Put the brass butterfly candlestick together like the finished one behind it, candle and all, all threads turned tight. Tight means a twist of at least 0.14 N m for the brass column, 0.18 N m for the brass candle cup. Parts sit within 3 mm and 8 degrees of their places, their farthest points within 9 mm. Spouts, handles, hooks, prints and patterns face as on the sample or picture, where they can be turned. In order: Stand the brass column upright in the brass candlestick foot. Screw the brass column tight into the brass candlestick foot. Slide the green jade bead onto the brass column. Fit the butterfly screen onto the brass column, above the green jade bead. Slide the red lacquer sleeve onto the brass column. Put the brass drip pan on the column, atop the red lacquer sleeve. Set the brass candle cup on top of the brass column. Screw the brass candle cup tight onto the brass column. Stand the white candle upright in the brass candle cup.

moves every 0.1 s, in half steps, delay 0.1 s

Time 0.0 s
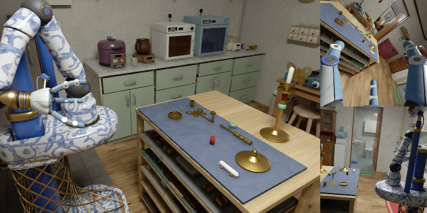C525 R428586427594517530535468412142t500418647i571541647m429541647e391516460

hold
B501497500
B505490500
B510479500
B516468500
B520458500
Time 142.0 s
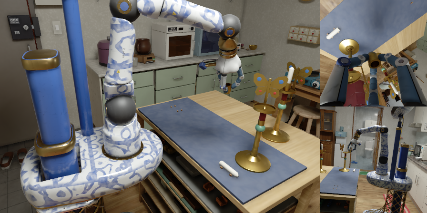C525 R565580458521591535548460578024t500480646i517511646m483509646e470510438

R581470407499490497500
R594482421499490497500
R600494437501490498500
R602502451501490498500
R590512481501492498500
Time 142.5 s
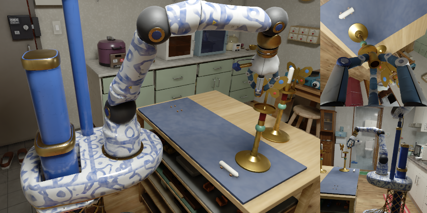C525 R587575436517591537540459582024t500480646i517511646m483509646e492520407

R571516507
R545514522
R521510522499500497500t499512494i481491490m517495492
R507504514
hold
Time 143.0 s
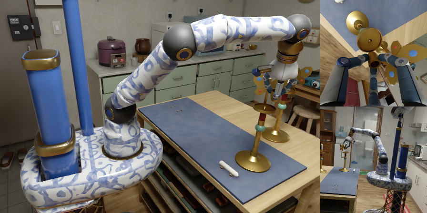C525 R600580438516591537537460583024t500480646i517511646m483509646e510531406

R500496500501500498500
hold
hold
hold
hold
R483506503492500503500
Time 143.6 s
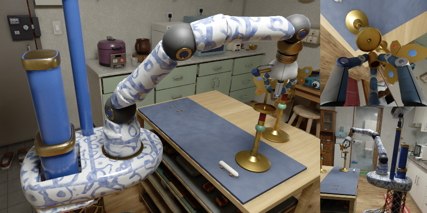C525 R601579438517591537537459583024t500480646i517511646m483510646e509530406

R469514506484500506500
R465520509483500508500
R476520505489500506500
R488512501
R496504500
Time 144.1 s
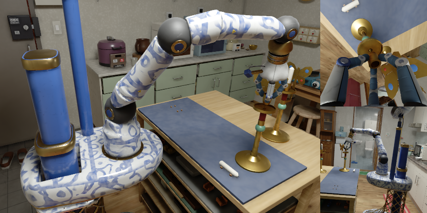C525 R594584439513595528538469587024t500480646i517511646m483510646e506527409

Rt499511495m518494491
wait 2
R500500500
R500504500
R500506500
R500506500
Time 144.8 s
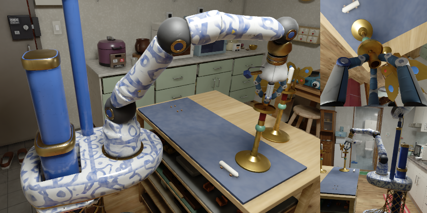C525 R594584440513595528539469587024t500480646i517511646m483510645e506527409

R500508500
R498510499
R498508499
R500506500
R500506500
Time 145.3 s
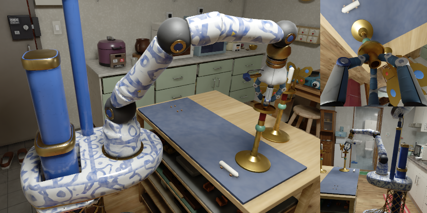C525 R594587439513595528539469587024t500480646i517511646m483510645e506527408

R500506500t499511495i480491489m518495492
Rt499510496m517494492
hold
R500500500
hold
Rt499509496m519494491
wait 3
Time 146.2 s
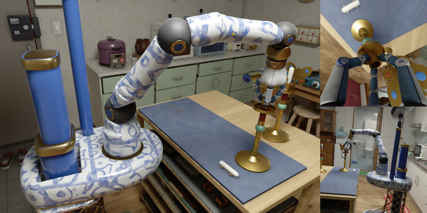C525 R594588440513595528539470587024t500481645i517512646m483511646e506527408

R498500499508542512500t499508497i481491490m516495493
R498500499516582523500t499506498i483491491m515496494
R498500499520600529500t499505498i483492491m513496494
R501500498522600529500t499504499i483493492m512495495
R501500498524600530500t499504499i483494492m510495496
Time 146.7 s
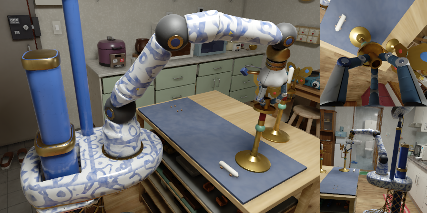C525 R594588439514594530582472550025t500481645i519511647m485512645e505525411

R498500499523600532500t499504499m508495497
R498500499520600533500t499504498
R500498500520600535500t499505498i482495492m507495498
R500498500519600537500t499505498e500496511
R500500500519600537500t499505498i483496492m506495499
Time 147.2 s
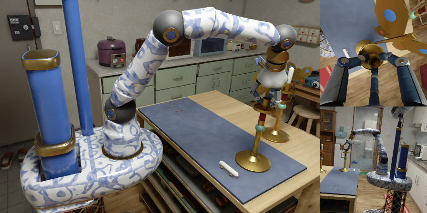C525 R594588439515593534592499462025t500480646i520510647m485512645e503523416

R500502500517600536500t499505498m506495498
R500502500517600536500t499506497
R500502500519600537500t499507497i485497493
R500502500519598537500
R500502500519600537500m505495498
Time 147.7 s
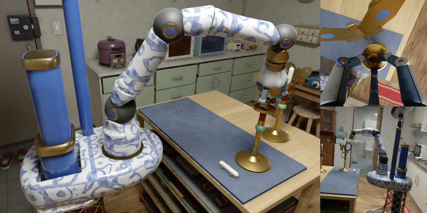C525 R594587439515593534524529408025t500477647i518509646m485511645e503522420

R500502500517600536500t499509496i488498495
R500502500517600536500
R500502500519600537500t499510496i490499498m509494496
R500502500519600537500e499500506
R500502500519600537500t499510496i493499499m511493495
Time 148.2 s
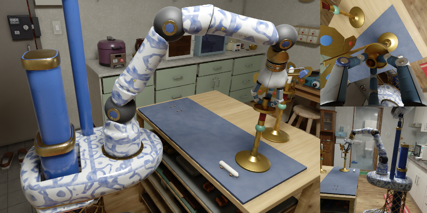C525 R594587439515593534435535432025t500477647i515509643m482510646e503521424

R500502500519600537500
R501502503518592534500t499510495i495500499
R501504503510558522500
R501504503505524509500
Rt499509497i495499500m510491494
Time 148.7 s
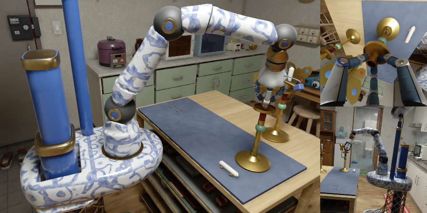C525 R594587439516593533402518496024t500478646i514510643m481512647e503521427

hold
R500500500500500500500
hold
Rt499508496i496498499m511490493
hold
R500500500500500500500
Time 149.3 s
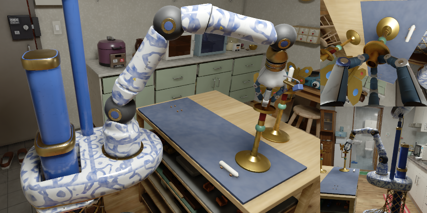C525 R594587439516593533402518498025t500479646i514511645m481512647e503521427

Rt499509497m510489494
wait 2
Rt499508497i497498500m510491494
Rt500504498i499499500m505495497
Rt500499500i500499500m499500500
Ri501500500
Rt500498500i502501500m499501500
Rt500498500i503502500m498501500
Rt500497500i503502500m497501500
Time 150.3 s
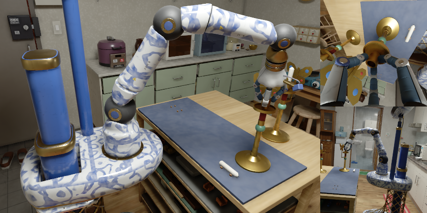C525 R594587439516593533402518498029t500476646i515512645m479513648e503520427

Rt500496500i507502501m495502499
Ri507502501m497502499
Ri506501501m498501499
Rt500499500
Ri502500501
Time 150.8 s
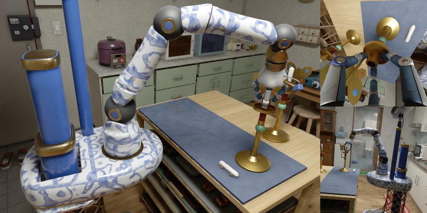C525 R594587439516593533402518498040t500472646i523514646m475515647e503521427

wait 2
R500502500495456487500
R502504501487416470500
R502504501484400462500
R499502502484398462500
R500500500481398463500
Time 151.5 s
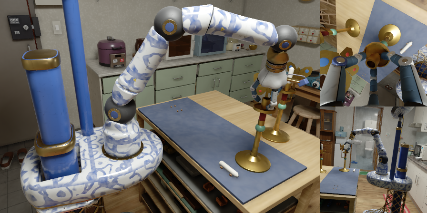C525 R594588440515593534423533445041t500472646i524514647m475515647e503521425

R500500500482398461500
R500500500484398462500
R500500500483398464500e501504478
R502500501481398463500
R500498500484398462500
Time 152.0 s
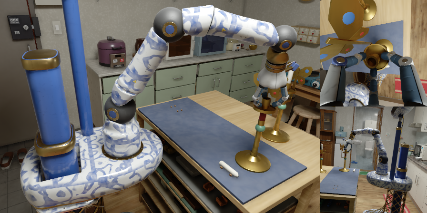C525 R594588440515593534500534406041t500472646i524514647m475514647e503521422

R499500502484398462500
R500502500484398462500
R500500500483398464500
R500500500483398464500
R500500500483400464500e500508476
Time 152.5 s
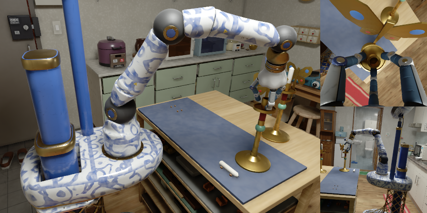C525 R594588440515593534583507444041t500472646i524514647m475514647e503522417

R500500500484398462500
R500500500484398462500
R500500500482398461500
R500500500481398463500
R500500500483398464500
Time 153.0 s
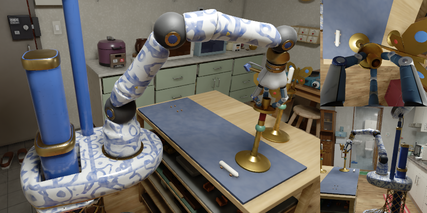C525 R594588440516593534591473532041t500472646i524514647m475514647e503524412

R502500501483398464500e504514471
R499500502483398464500
R499500502484398462500
R500500500484398462500
R500500500483400464500
